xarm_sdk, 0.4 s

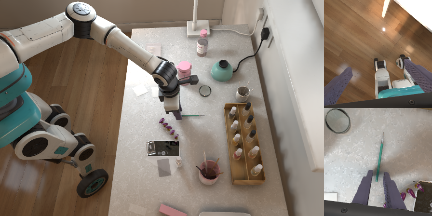R 460 -489 765, 10 -11 -99, -71 -71 0, 26. L 322 125 1113, 0 0 -100, 0 -100 0, 128. Camera 149 -819 1602, 29 41 -87, 73 -68 -8
right.set_servo_cartesian([459.7, -489.3, 765.1, 179.9, -8.5, -45.0])
right.set_gripper_position(173)
left.set_servo_cartesian([321.8, 124.7, 1112.6, -180.0, 0.0, 0.0])
left.set_gripper_position(850)

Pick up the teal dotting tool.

right.set_servo_cartesian([459.8, -489.3, 753.5, 180.0, -8.7, -45.1])
left.set_servo_cartesian([321.6, 125.0, 1112.5, -180.0, 0.0, 0.0])
